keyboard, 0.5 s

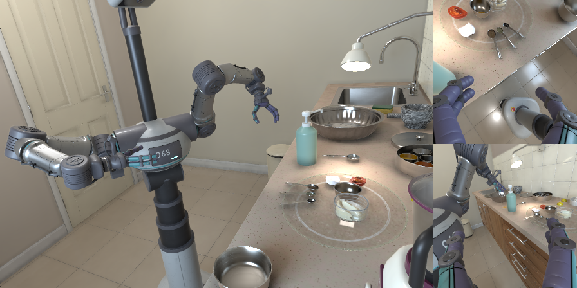R -217 277 703, 81 7 58, 58 4 -81, 83, tips 0 -50 96, 8 49 97, -8 49 97. L 142 314 980, 14 78 -62, -91 -14 -38, 64, tips 0 38 94, 8 -37 95, -8 -37 95. Camera 509, -4 36 93, 99 12 0

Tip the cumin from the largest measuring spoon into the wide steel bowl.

L> d89 f27 s73 i5 q14 j4 x35 thumb 0 -13 -5 index 0 17 -5 middle 0 17 -5
